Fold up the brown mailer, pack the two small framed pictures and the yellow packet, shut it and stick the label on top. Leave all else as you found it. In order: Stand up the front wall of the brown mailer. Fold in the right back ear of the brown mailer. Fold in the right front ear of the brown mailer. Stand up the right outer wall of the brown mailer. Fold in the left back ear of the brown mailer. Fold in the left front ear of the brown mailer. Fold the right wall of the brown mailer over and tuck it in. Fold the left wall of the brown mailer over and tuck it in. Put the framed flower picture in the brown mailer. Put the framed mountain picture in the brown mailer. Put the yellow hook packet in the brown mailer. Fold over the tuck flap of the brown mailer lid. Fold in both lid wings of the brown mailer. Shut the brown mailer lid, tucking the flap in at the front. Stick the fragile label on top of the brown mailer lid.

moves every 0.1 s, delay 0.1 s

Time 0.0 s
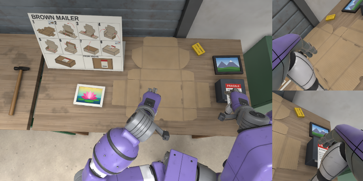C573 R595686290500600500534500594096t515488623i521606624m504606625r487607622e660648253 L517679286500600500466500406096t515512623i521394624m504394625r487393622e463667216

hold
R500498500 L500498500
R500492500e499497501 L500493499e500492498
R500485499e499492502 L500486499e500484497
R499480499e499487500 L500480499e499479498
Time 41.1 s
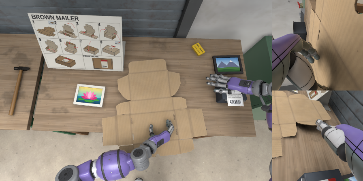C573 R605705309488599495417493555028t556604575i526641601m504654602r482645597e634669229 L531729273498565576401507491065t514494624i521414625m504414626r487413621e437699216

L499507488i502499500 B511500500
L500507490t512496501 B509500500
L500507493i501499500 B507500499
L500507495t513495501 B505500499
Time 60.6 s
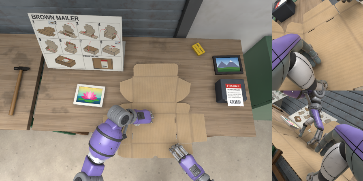C573 R546723239462578550453438563049t515515624i521579625m504579625r487580621e648696177 L509726278495600498402495481040t515481624i521426626m504426625r487425621e456692213

R485524496506500504500 L499510499
R488514506504500502500 L500508500
R490505515 L499511500
R492499520500500500500 L499513500
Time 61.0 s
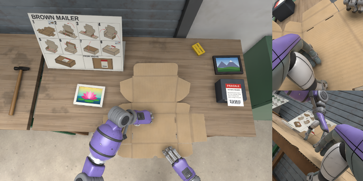C573 R540731239458572556456431557049t515515624i521579625m504579625r487580621e640707169 L509728278496600499402496481039t515481624i521427625m504426625r487425621e457693212

R494496519 L498515499
R496490512 L497516499i500496501
R499484505 Lm500497501
R500481503 Li500495501
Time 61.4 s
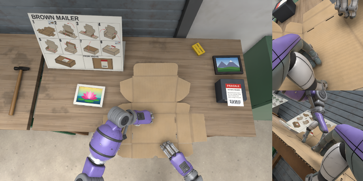C573 R537728244458572555457431558053t516511624i521579625m504579625r487580621e637708175 L510729278498600500402498481037t515481624i521429624m504428624r487425621e457693212

R500480505t498504500 Li500494502
R500480508t498505500e505489516 Li500493502m500496502
R500482510t498506500
R500484513t498507500 Li500492502m499496502
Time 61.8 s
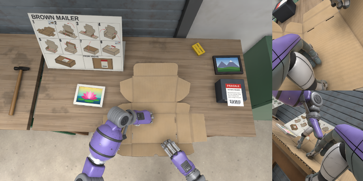C573 R537720246458572556457430557053t516511624i521579625m504579625r487580621e639705180 L510729278498600500402498481037t515481624i521428624m504427624r487425621e457693212

R500486515 Lm499495502
R500487518t498509500 Li500492502
R500490520t499511500 Li500491502
R500493521t499513499
